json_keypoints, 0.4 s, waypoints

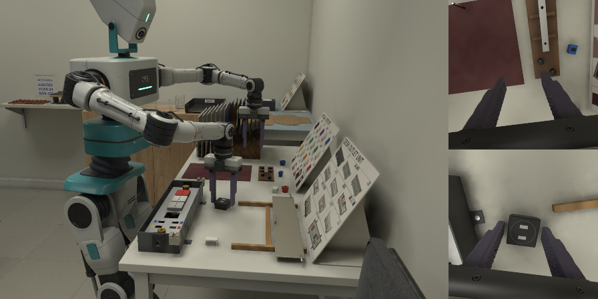R 448 -13 28, 0 0 -100, 100 -10 0, 63. L 475 355 148, 0 0 -100, 98 18 0, 60. Base. Camera 822 -1288 579, -27 93 -26, 96 28 1
{"right": {"points": [447.5, -13.1, 148.4, 406.6, -8.5, 28.3, 489.0, -16.6, 28.5]}, "left": {"points": [475.0, 355.9, 268.5, 514.4, 362.7, 148.5, 436.0, 348.0, 148.4]}, "base": [0.0, 0.0, 0.000]}

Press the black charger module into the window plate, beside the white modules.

{"right": {"points": [447.4, -13.1, 148.5, 418.4, -9.7, 28.5, 476.9, -15.4, 28.6]}, "left": {"points": [475.0, 355.8, 268.5, 514.5, 362.6, 148.5, 436.0, 348.0, 148.4]}}
